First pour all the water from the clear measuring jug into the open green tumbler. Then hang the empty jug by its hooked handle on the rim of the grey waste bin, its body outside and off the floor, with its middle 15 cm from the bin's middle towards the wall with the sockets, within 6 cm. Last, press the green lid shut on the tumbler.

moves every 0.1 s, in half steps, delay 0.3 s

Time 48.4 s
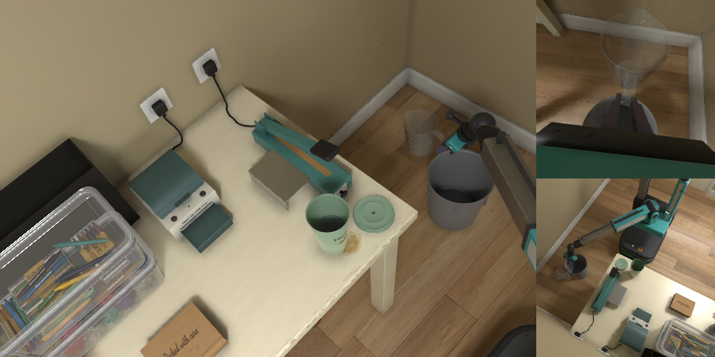C557 R585890506470589534575500566022e607822458

hold
R502506499
R504512498
R506524499
R508536498
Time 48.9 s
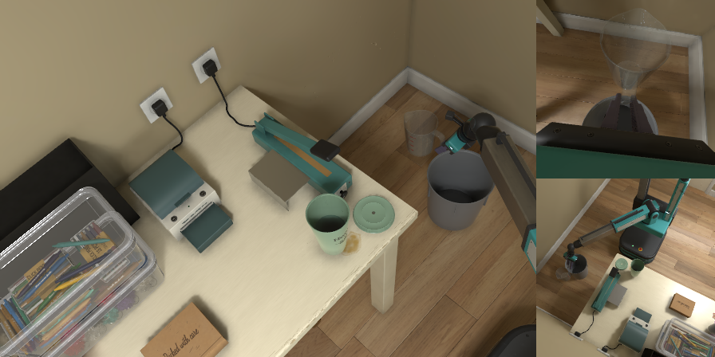C557 R585890506470589534575500566022e607822458

R505548497
R504554498
R502554499
R500556500
R498552501501500502500
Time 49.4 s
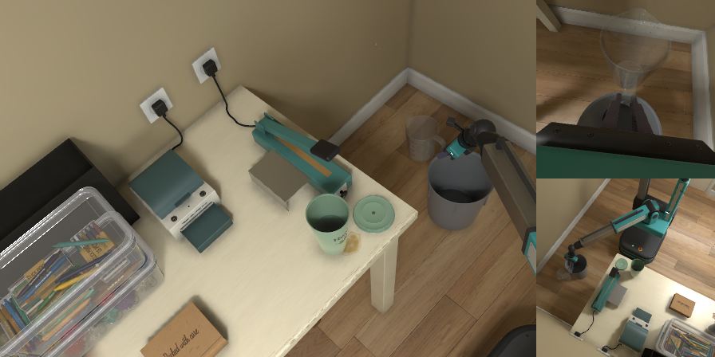C557 R586899505470589534575500566022e609829458

R500550500
R502546499
R500544500499500498500
R500540500496500497500
R500534500495500494500
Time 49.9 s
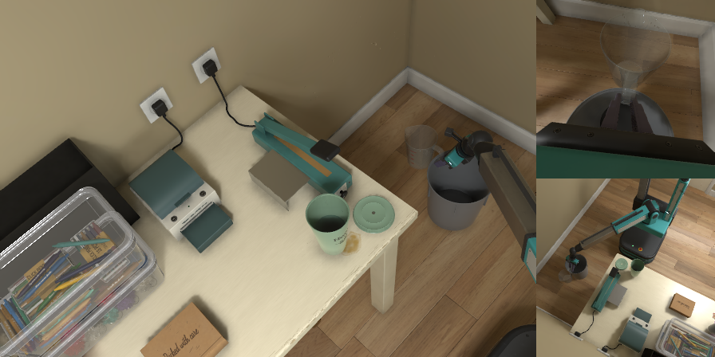C557 R586914506469589534575500567022e609842458

R501528497491498491500
R499524498488500490500
R500518500490500489500
R502512499491500491500
R502508499495500494500
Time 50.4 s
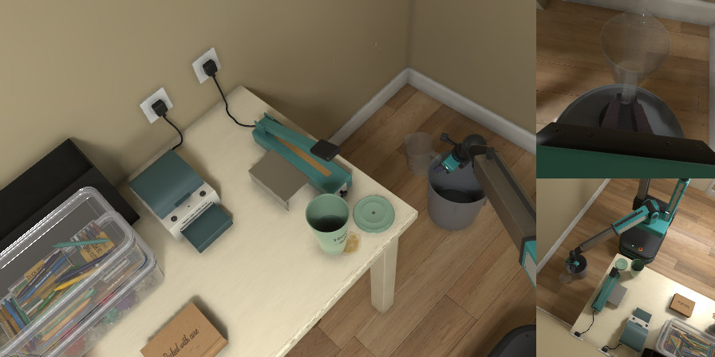C557 R586923505474592528574500567022e606850461

R500506500496500497500
hold
hold
hold
hold
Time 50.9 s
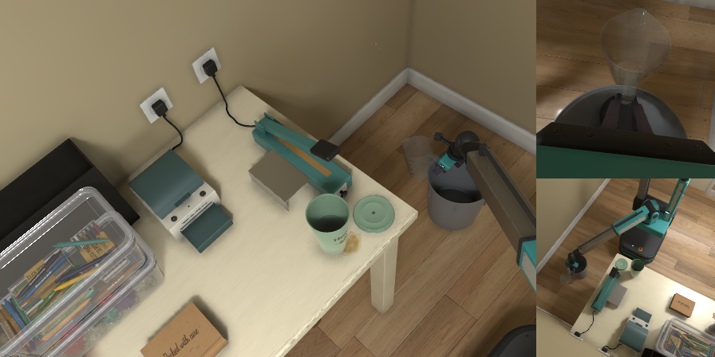C557 R587927505480596522574500567022e602851466

R501500502500500500517
hold
hold
hold
hold
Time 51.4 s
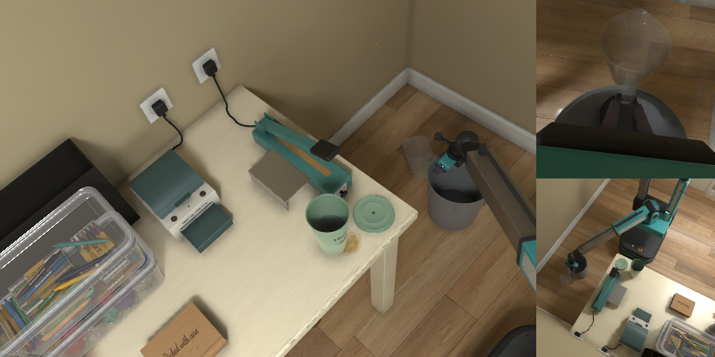C557 R587927505481596521574500567022e602851467

hold
hold
hold
R500500500
R501498497
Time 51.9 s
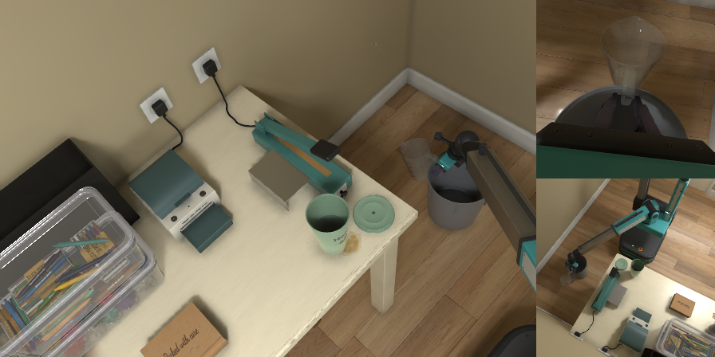C557 R587927505480596521574500567039e602851467

R503494494
R510484488
R515474485
R519458481
R520442478
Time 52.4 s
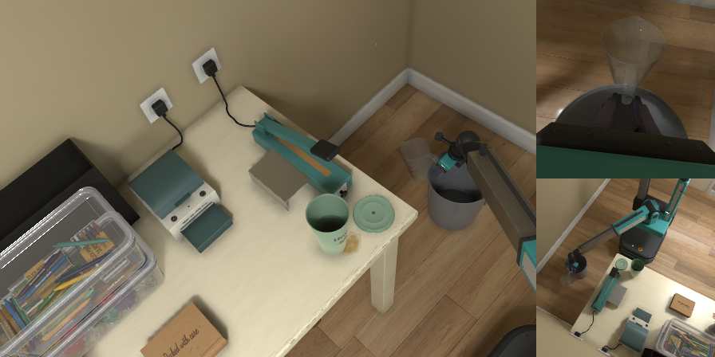C557 R587926504480596521574500567039e603851466

R518424479
R515412481
R503400485501498502500
R493396486504498503500
R478394489505496504500
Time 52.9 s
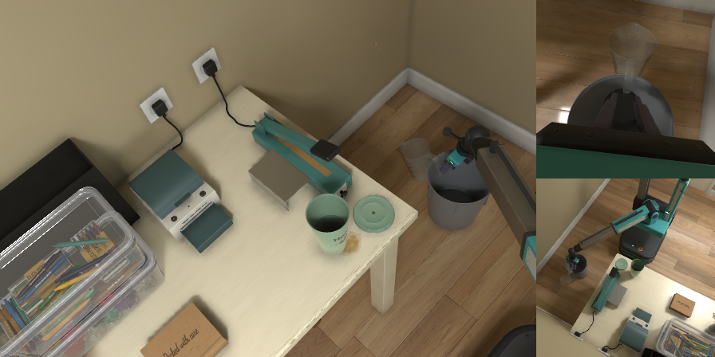C557 R592911499480596522574500567039e607839461

R467392493505494506500
R460388492506494508500
R458388488506494508500
R457390482506494508500
R458390479506492508540
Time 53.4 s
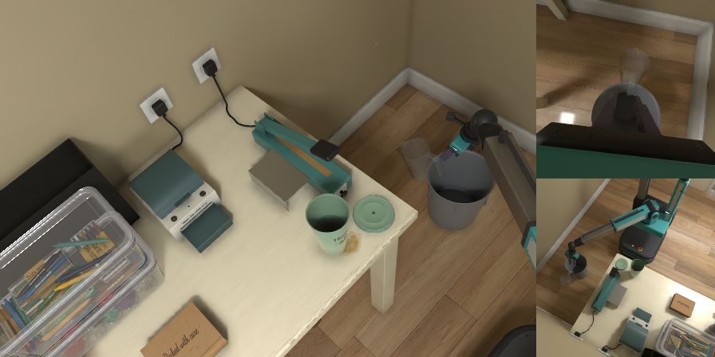C557 R587882496476594525572500569039e606815455

R455390474507492510540
R454392472507492510540
R455394465506492508540
R455394462506490508540
R453396457507490510540
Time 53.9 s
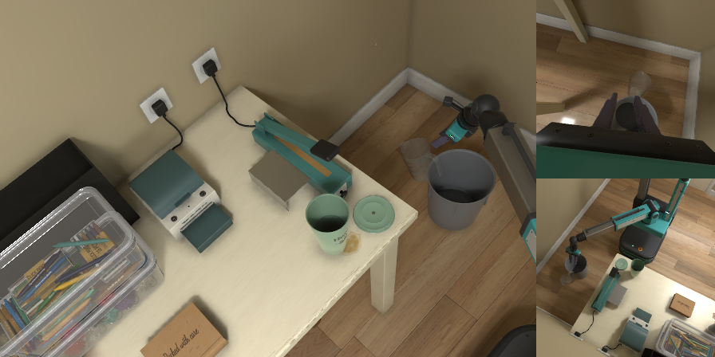C557 R576852491467590529568501574042e601791447

R452400453507490510540
R454402447506490508540
R455404445506488508540
R453406441506488508526
R453408437506488508500
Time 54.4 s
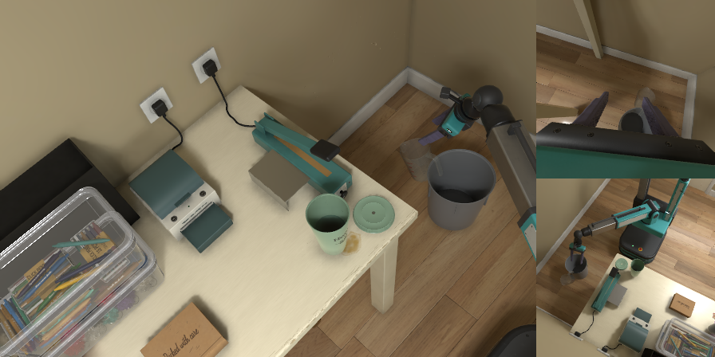C557 R563825479458585532561500579086e596770434

R455412431506488508500
R454416425506486508500
R454420420507484510500
R454424418506484508500
R454428413505484509500
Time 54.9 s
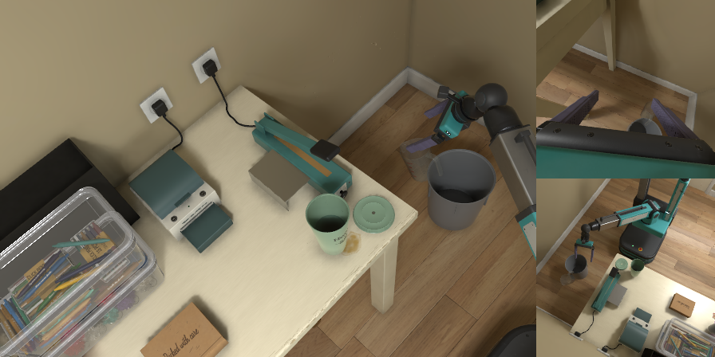C557 R551800462450580532552499585123e591751418

R455432411505484509500
R455438406505482509500
R452446401504480507500
R452454396503480505500
R453462394501480506500
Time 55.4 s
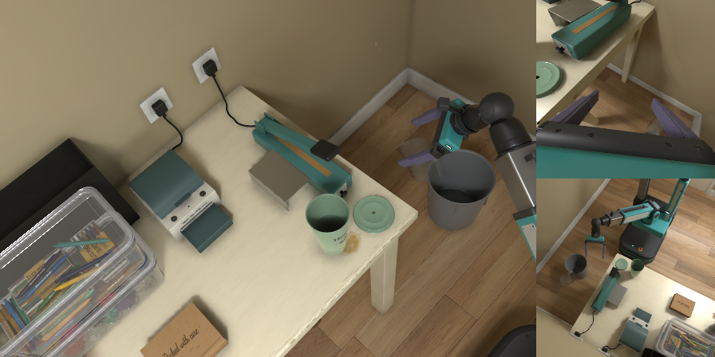C557 R539780439440574529539496592123e588738399

R451472390499478507500
R452484392498476505500
R454496400496478505500
R462504416495480503500
R473506440496484502500
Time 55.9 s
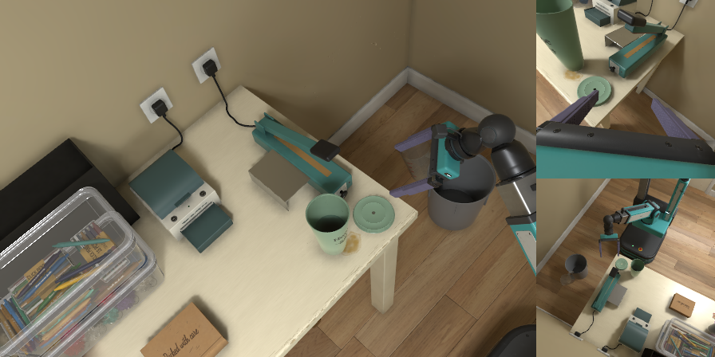C557 R526770411431570518522496598123e582732379

R482506462496490502500
R491504482
hold
hold
R500500500
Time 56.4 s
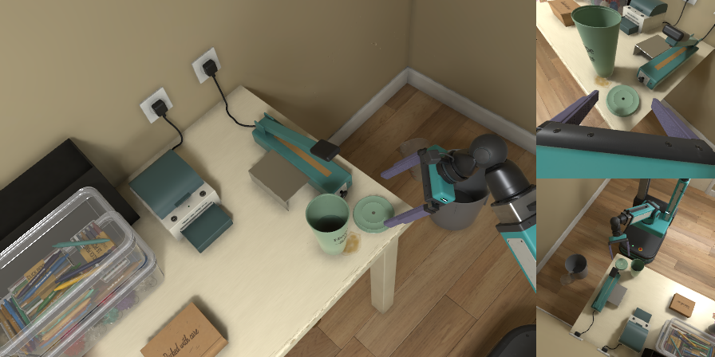C557 R518771394428569507509499600123e578734369

hold
hold
hold
hold
hold
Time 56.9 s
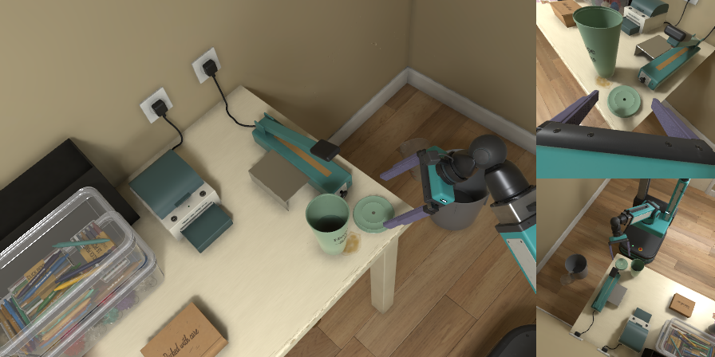C557 R518771393428569506508500600123e577734369

R496506502
R492512502
R485522501
R480532501
R477538503
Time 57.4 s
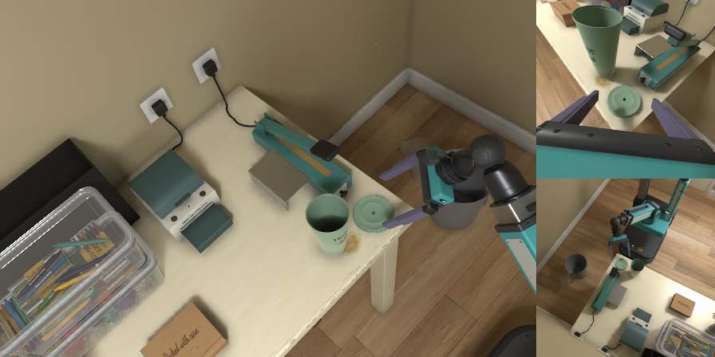C557 R517772394428569506508500600123e577734369

R477540503
R479536502499498498500
R482530500
R486524503500500500500
R491518500
